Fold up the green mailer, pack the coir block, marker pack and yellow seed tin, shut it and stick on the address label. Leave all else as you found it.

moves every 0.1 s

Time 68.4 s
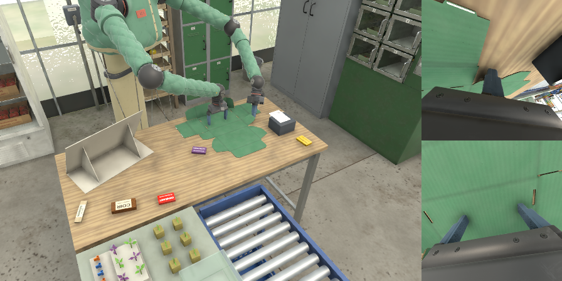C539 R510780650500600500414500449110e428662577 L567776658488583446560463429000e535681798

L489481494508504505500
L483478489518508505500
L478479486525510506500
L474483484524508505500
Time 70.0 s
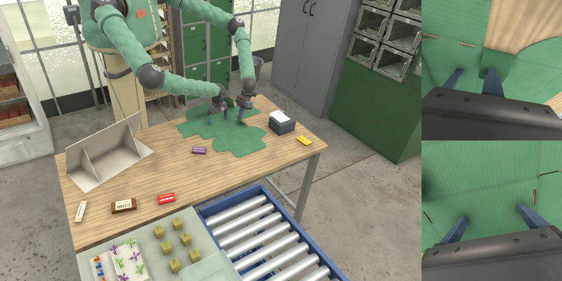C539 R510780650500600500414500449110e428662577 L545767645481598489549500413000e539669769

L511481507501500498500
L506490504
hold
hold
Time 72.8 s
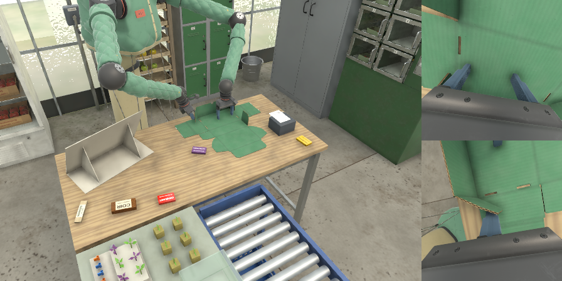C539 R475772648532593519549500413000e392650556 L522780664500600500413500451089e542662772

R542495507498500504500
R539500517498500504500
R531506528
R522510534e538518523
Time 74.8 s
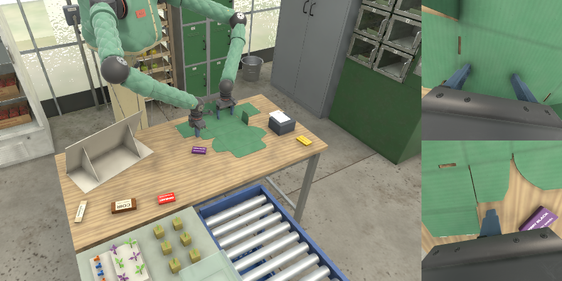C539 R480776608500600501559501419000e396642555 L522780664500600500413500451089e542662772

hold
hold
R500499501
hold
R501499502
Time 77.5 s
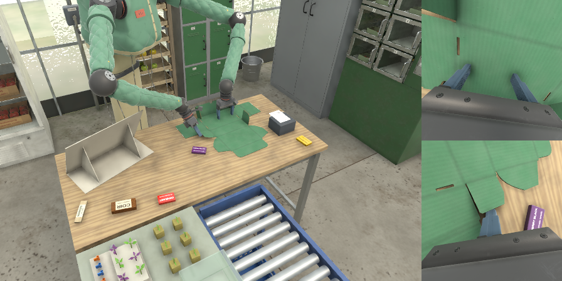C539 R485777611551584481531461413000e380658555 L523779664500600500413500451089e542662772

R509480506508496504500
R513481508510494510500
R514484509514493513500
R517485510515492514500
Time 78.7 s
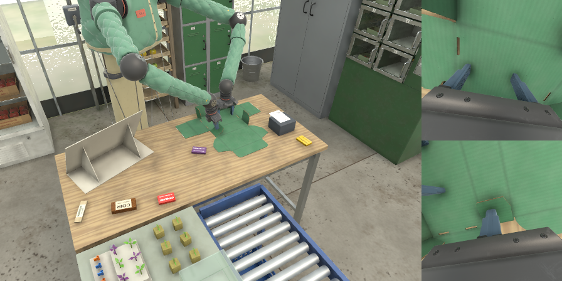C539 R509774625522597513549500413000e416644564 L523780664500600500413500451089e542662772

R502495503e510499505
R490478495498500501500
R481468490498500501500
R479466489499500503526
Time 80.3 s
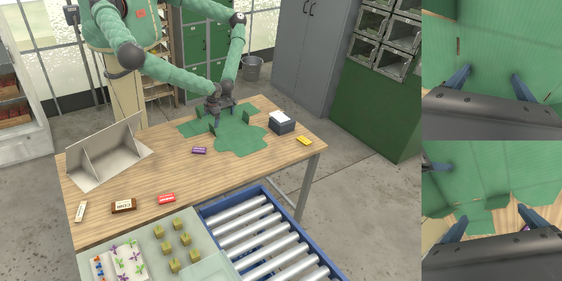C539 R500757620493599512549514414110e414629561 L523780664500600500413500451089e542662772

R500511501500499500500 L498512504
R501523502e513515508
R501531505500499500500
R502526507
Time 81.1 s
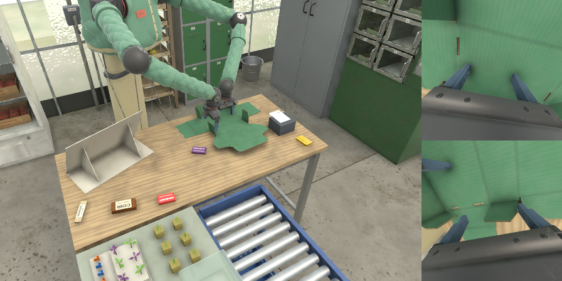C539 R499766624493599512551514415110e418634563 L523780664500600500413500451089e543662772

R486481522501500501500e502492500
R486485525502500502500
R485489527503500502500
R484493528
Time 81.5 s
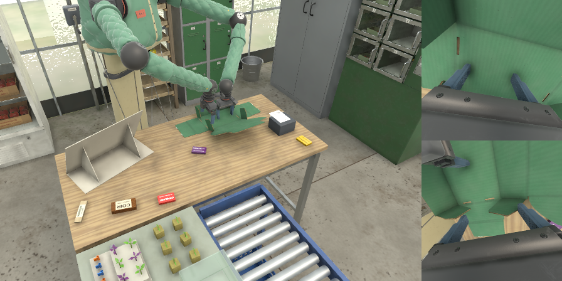C539 R493758633493599512550514415110e417630562 L522780664500600500413500451090e542662772

R483499529
R482504529e508508505
R483509526
R486513522501500501487
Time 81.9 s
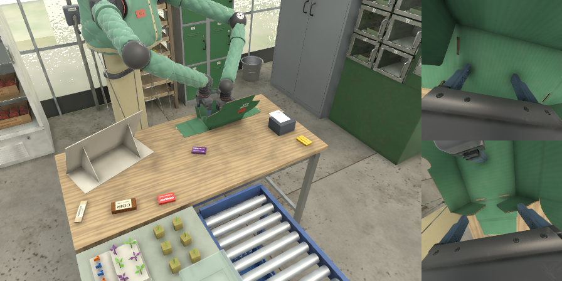C539 R487757643494599512550513415110e419629563 L522780664500600500413500451090e542662772

R492514512500500500500e504516504
R498514502498500499475e500518502
R502511495497501498500
R502511494496501498488
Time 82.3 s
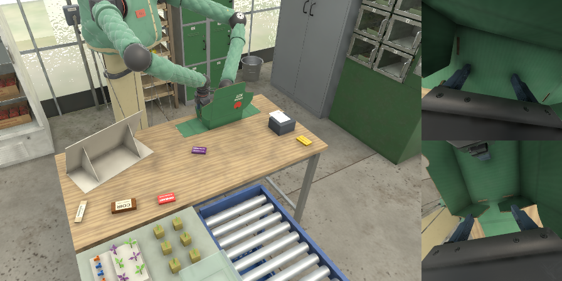C539 R486760645497600507550507414083e420633564 L522780664500600500413500451090e542662772

R502514494496500498500
R501515496496500498489
R501515497497501499500
R499513498498502500491
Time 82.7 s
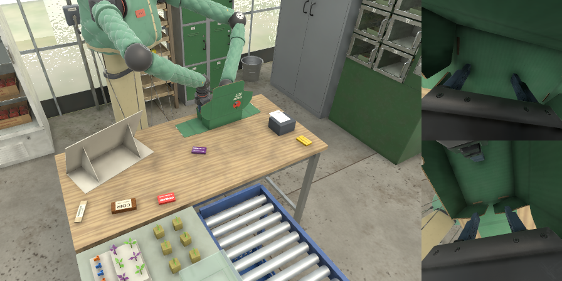C539 R487761643500600500550500413057e421633565 L522780664500600500413500451090e542662772

R498513498500502500500
R498510499500502500500
hold
L499509504
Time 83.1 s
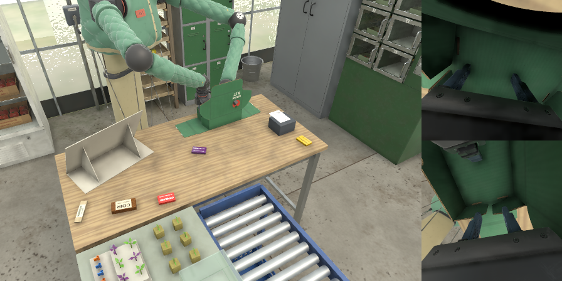C539 R487762643500600499548499412046e422634565 L522780664500600500413500451090e542662772

R498510499 L499498504
L500483504501499499495
R498510499501501500500 L501460504
L504441504500497500489
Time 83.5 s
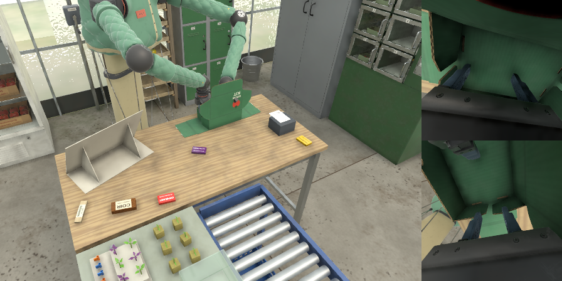C539 R487762643500600499548499412045e421634565 L523775665501600500413501451090e544658774

L505436505500490500500
L506437505500483501500
L507443505500474501500
L507449504500466500497e504481511
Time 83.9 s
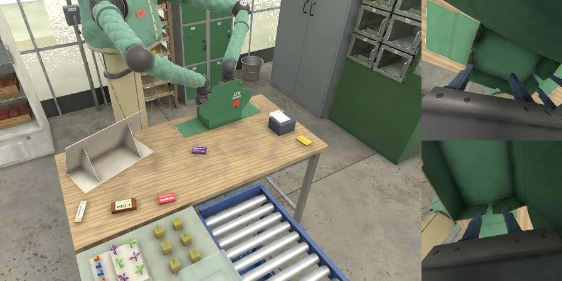C539 R488762643501600499547499412046e421634565 L526746667500600500427500432079e548645783

L506456503500463500500e503485509
L507458503500463500500e503485510
L506460503500464501500
L506458503500463500496
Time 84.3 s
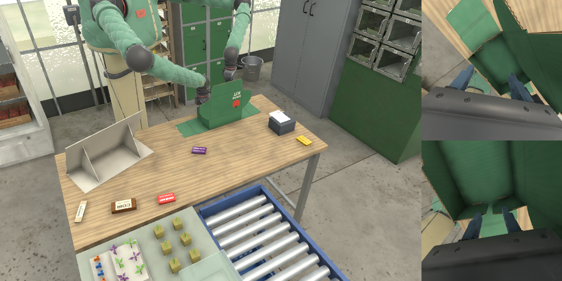C539 R488762643500600499547499412046e421634565 L529728668500600500473500404076e549638788

L506459503500463500500
L505458502501462500500
L507458500501463500500
L508459494500465500500
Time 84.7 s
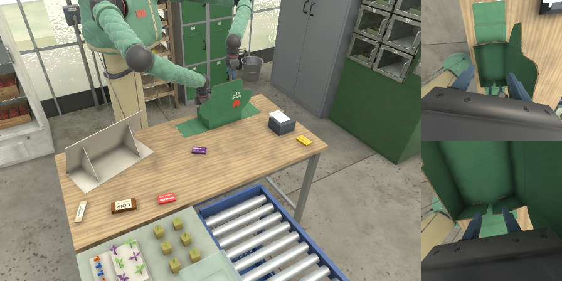C539 R488762643500600499547499412046e421634565 L532711669500600500527500404072e550632792

L511468476500474500500
L514479458500485500497e500494457
L512488455500493500500e499496455
L508494466
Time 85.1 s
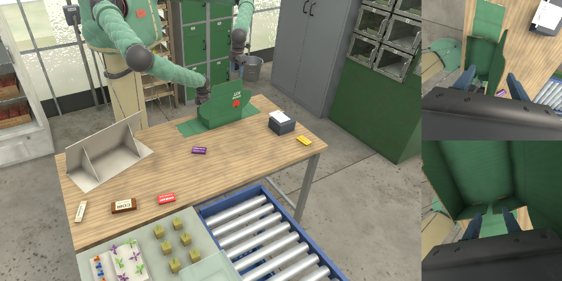C539 R488762643500600499547499412045e421634565 L537701656500600500551500414069e550628780

L504497482
hold
hold
hold
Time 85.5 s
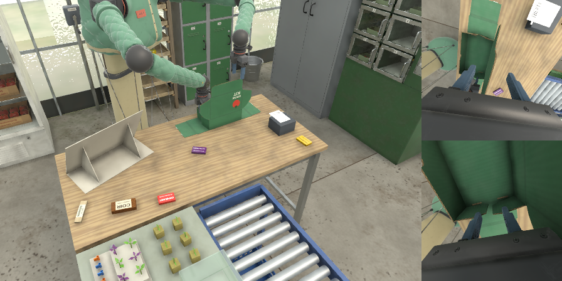C539 R488762643501600499547499412046e421634565 L538701651500600500551500414069e550628776

hold
hold
hold
L498509500501502501479
L497519501502503501462
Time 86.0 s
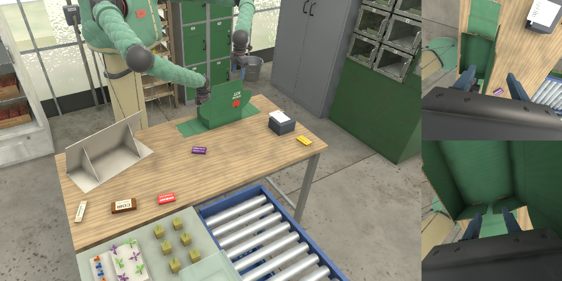C539 R488762643501600499547499412046e421634565 L538702651499600500550501414069e550629776

L497525501
L499524501500501500466
L499519501
L499510500500500500484
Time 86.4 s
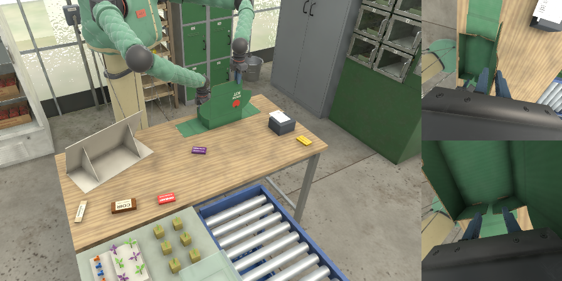C539 R488762643500600499547499412045e421634565 L538712651499600502548502413016e549634774

L500505499499499499500
L501502497497500498500
L506504488492500496500
L511507479487500493500
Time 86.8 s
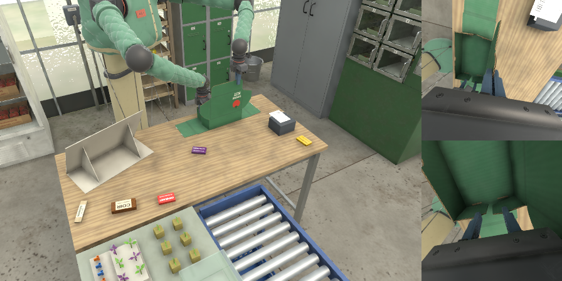C539 R488762643501600499547499412046e421634565 L539713649502600496549496413002e549635775

L514512474484500491500
L515518472481500489500
L514524474478500488500
L512528478478500487500
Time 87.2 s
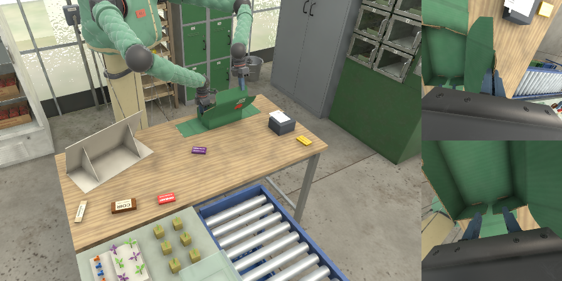C539 R488762643501600499547499412046e421634565 L545717639514596474547471417002e548641778

L510528483481500489500
L506523489487500493517
L500505500498500499500e499503497
L493487512511500506540
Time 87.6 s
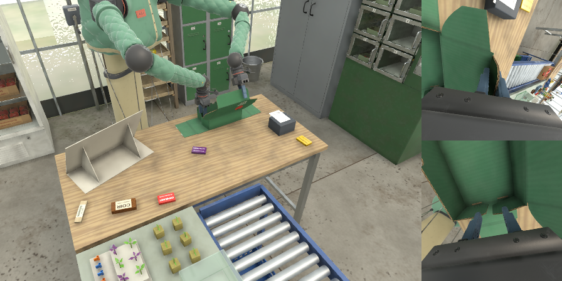C539 R488762643500600499547499412046e421634565 L548726633526584453541446426020e547650781

L487470522519500510526
L481465530521500512508
L485454531515500509500
L494450530508500505494
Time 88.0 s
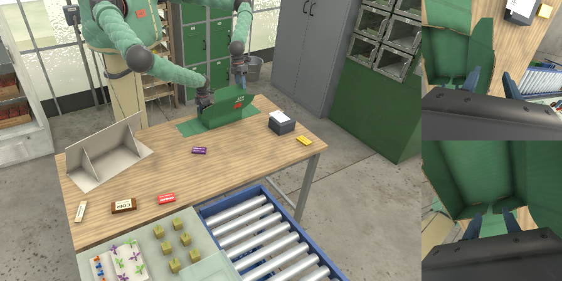C539 R488762643500600499547499412045e421634565 L542712644514596475547471416049e549636781

L511469539507500504500
L527495550509500505488
L536512555510500506500e499499532
L538515554510500506493e499498527
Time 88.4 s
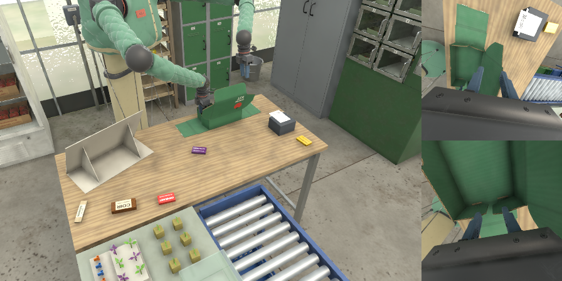C539 R488762643500600499547499412046e421634565 L551707663507599486548484414037e550631795

L536520551510500505500
L532528548509500504491
L529538540507500503500
L524548532504500502492
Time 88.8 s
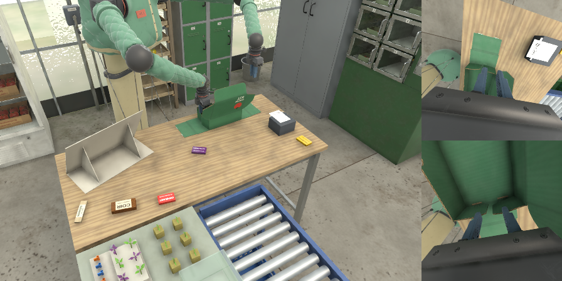C539 R488762643500600499547499412046e421634565 L566719682501600498549498413021e549633805

L520558525502500501500
L517561520501500500494
L515561517e496528492
L515561516500500499495e495528491
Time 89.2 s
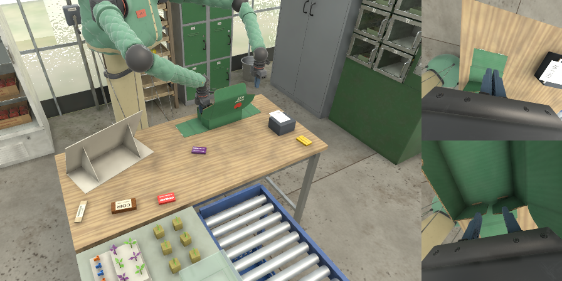C539 R488762643500600499547499412046e421634565 L573741691499600500549500413003e547644807

L512562513e494531488
L507559508e494533483
L503550505
L500533501
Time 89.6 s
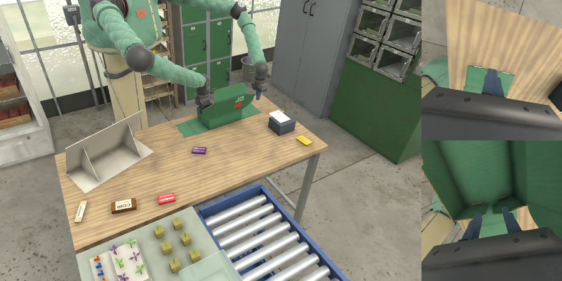C539 R488762643500600499547499412045e421634565 L578767696499600500549500413000e544656804

L499516499
L498506500
hold
hold
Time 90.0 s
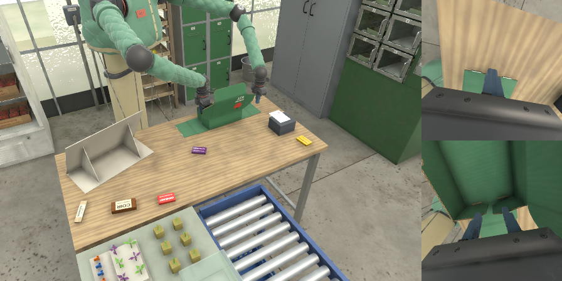C539 R488762643500600499547499412045e421634565 L578774696500600500549500413000e544658803

hold
hold
L499498498
hold
hold
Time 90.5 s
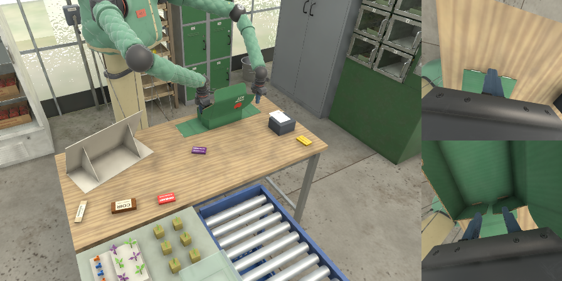C539 R488762643500600499547499412045e421634565 L578774696500600500549500413000e544658802

hold
L499508498500506500500
L499516495500510500500
L495516493500510500500
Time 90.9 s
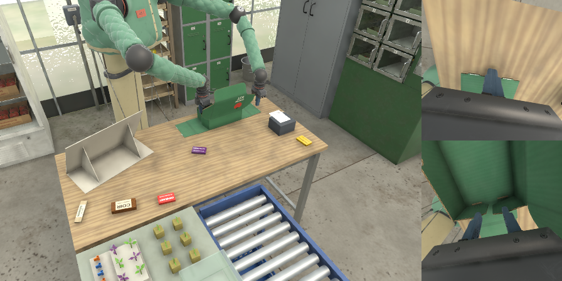C539 R488762643500600499547499412045e421634565 L578778695500600500541500409000e543660800

L491508493500506500500
L493504496
L495500498499501499500
L496498498493500496500
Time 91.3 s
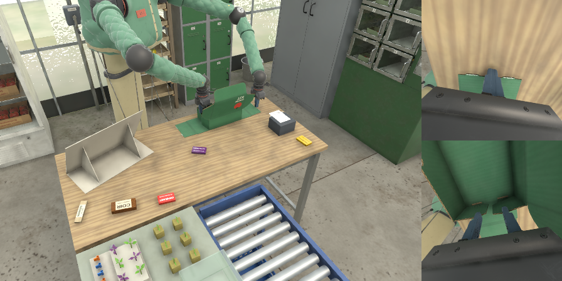C539 R488762643500600499547499412045e421634565 L577780694501600499537498407000e543661799

L496497498486500494500
L496496499479499493500
L495495498475498494500
L494495498476495501500
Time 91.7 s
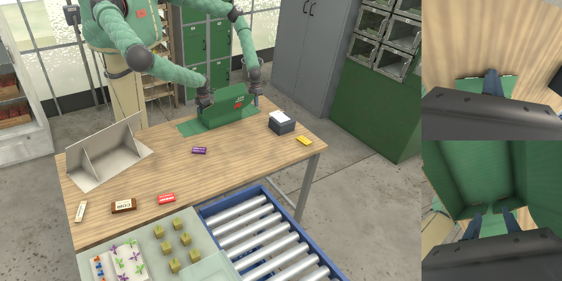C539 R488762643500600499547499412046e421634565 L577779694511595470538468413000e540663814

L494495497479493510500
L493495496482492518500
L495494497485493521500
L497491498489495518500
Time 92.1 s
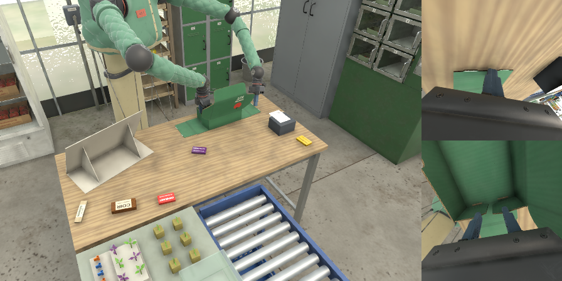C539 R488762643500600499547499412045e421634565 L575777692493585448556460427000e536668823

L495489498494499512500
L490489495503503509500e504500485
L486491492512506509500
L480495487518509510500
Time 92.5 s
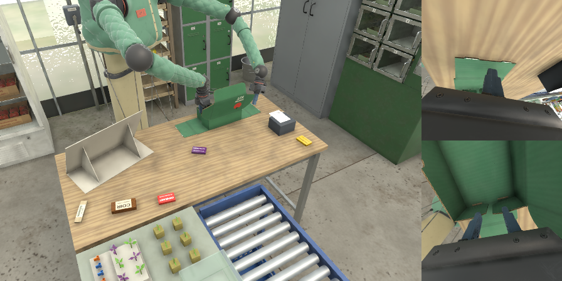C539 R488762643500600499547499412045e421634565 L571774690478587456557475422000e537668820

L474500486520511511500
L475502487518510509500
L479501489513506506500
L483492492507503503500
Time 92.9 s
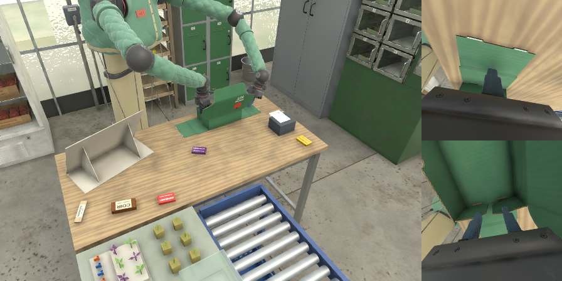C539 R488762643500600499547499412045e421634565 L561775685463591479549499413000e540667803

L488481494
L488474494
L483473492
L480475489
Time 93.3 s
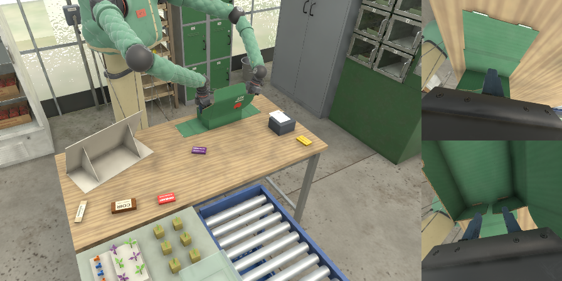C539 R488762643500600499547499412045e421634565 L555764682463591479548500412000e542662804

L477479488e504492492
L475483486
L474486485501500498500
L475492487
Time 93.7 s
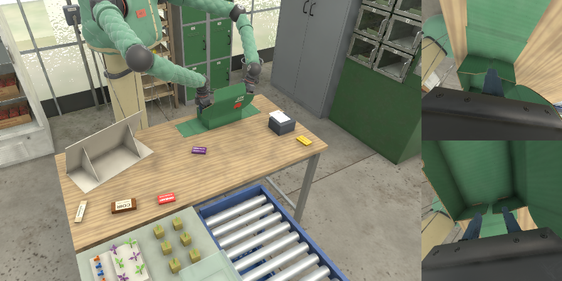C539 R488762643500600499547499412045e421634565 L545758676465591480548500413000e544658802

L478495489500504497516
L484497492494521493500
L491497495488539489540
L497498498486548487540e501500490
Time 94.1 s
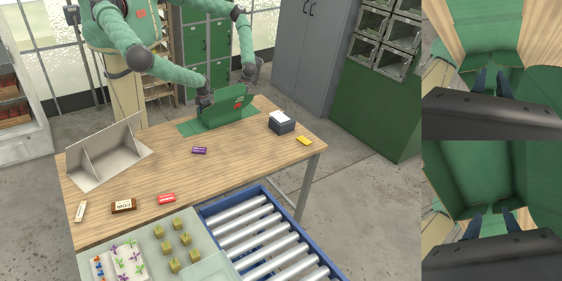C539 R488762643500600499547499412045e421634565 L540757674468593483512486402034e544658800

L501499501486549488540
L504500502485551489526
L505503504485551491513
L506504504483549493500e498507498
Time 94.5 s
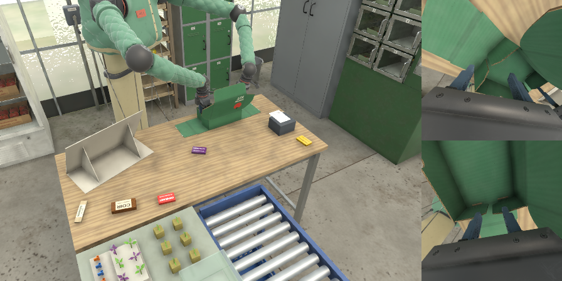C539 R488762643500600499547499412045e421634565 L542758675471594484442469425075e544658800

L504504503483546496493
L495501498486531499500
L483499491492512502485
L480501488495500497500
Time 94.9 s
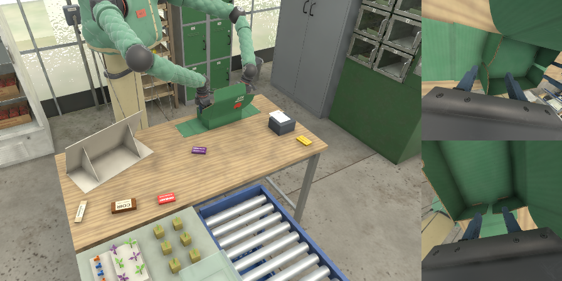C539 R488762643500600499547499412045e421634565 L539759673465591479420460456060e543661801

L482503487495497490495
L490508490493495482500
L498513491490493476493e503492497
L502517492488494474500e502495495
